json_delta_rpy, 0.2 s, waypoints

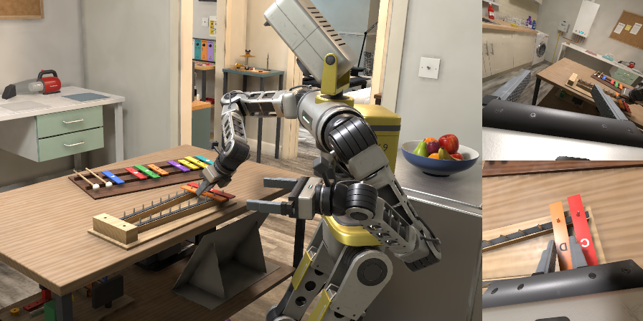R 380 -237 886, 47 -44 -76, -69 -72 0, 24. L 277 340 1091, 91 -42 -7, -41 -91 8, 110. Base. Camera 440 1417 1492, -10 -95 -29, -99 10 4

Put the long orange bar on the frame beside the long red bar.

{"right": {"grip": 0.35}, "left": {"position": {"x": 0.1, "y": -0.1, "z": 0.1}}, "base": {"forward": -0.1, "left": 0.0, "turn_left": 0.0}}
